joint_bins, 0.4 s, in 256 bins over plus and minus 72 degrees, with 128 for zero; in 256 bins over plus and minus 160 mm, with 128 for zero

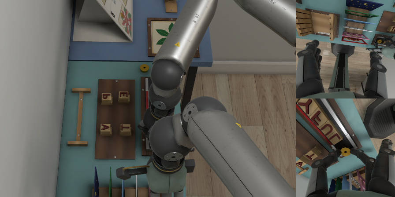R joints 102 51 -116 117 -72 -1 8, 457 -264 36, 1 -1 -100, -83 56 -1, 20, tips 0 -20 144, 23 93 138, 0 18 146, -23 90 139. L joints 131 4 -114 96 -65 39 -88, 485 -28 250, 0 0 -100, 0 -100 0, 126, tips 0 76 145, 23 -74 147, 0 -74 147, -23 -74 147. Torso joints 709. Base. Camera 597 361 1214, -9 -54 -84, -99 9 5

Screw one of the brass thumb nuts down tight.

128 128 128 128 129 128 135 46 128 117 131 128 132 125 128 144 134 128 131 126 128 128 128 128 128 128 128 255 128 128 128 128 128 128 128 128 128 128 128 128 128 128 128 128
